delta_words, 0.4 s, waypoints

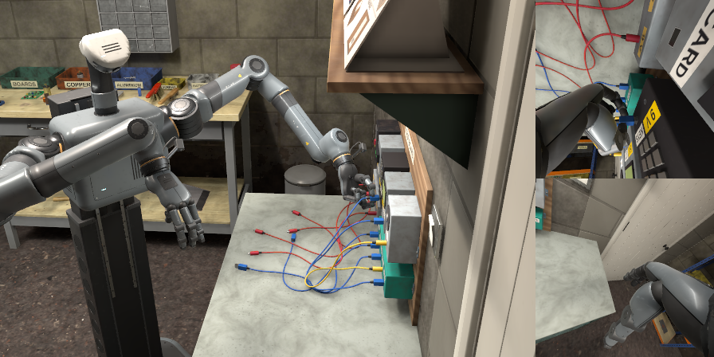R -212 661 1081, 0 100 0, 63 0 -78, 96, tips 17 -13 122, 29 106 123, 6 107 125, -18 107 121. L 290 800 1447, 58 6 -81, 22 -97 9, 0, tips 14 -36 107, 25 -58 110, 6 -45 63, -14 -43 57. Base. Camera 1002, -1 45 89, 100 3 0

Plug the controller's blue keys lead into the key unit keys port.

R right 2 tipaway 0 L right 13 away 1 tipaway 0t507480489i498521485m500500500r500500499 B500500500
